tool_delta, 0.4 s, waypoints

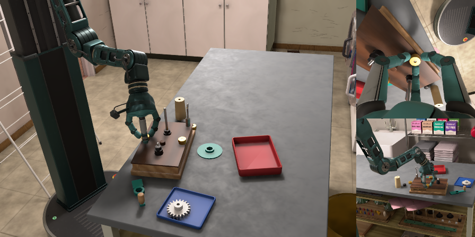R -157 678 1015, 1 100 1, -13 -1 99, 27, tips 0 -22 152, 19 11 152, -18 11 152. Base. Camera 747, -4 52 85, 100 7 0

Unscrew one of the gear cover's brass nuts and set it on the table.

R499499500500500604504t500499500i502501500m498501500 B500500500
